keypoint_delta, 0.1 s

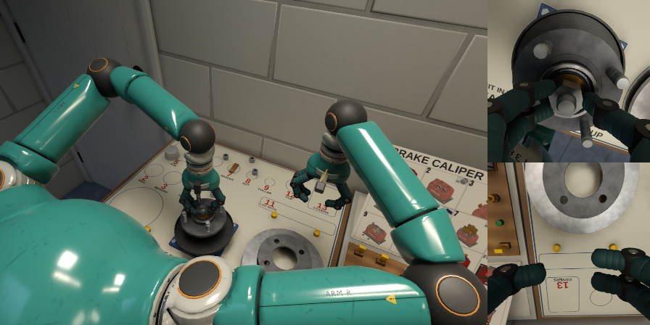R 199 499 416, 0 100 -1, -91 0 41, 37, tips 0 -28 130, 12 26 131, -12 26 131. L -82 575 446, -1 100 0, 99 1 -10, 23, tips 0 20 145, 12 -20 146, -12 -20 146. Base. Camera 710, 3 67 74, 100 -5 0

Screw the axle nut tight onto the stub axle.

R500500500504500498496500502t500500500i500500500m500501500 L501500499480500489519500513t500488496i500510497m500511497
